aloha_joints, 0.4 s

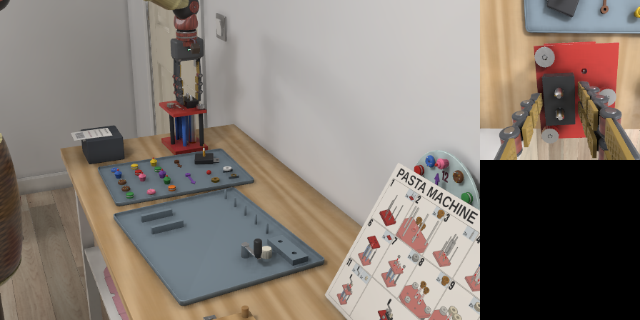R joints -11 53 16 48 0 63 -68, 814 158 167, 0 1 -100, -98 19 0, 46. Torso joints 311. Base. Camera -209 -1566 745, 53 76 -37, 81 -58 -1
[-0.196, 0.922, 0.283, 0.829, 0.007, 1.099, -1.190, 0.35, 0.311, 0.000, 0.000, 0.000]

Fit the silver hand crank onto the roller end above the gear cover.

[-0.181, 0.855, 0.281, 0.867, 0.007, 1.128, -1.206, 0.35, 0.311, 0.000, 0.000, 0.000]
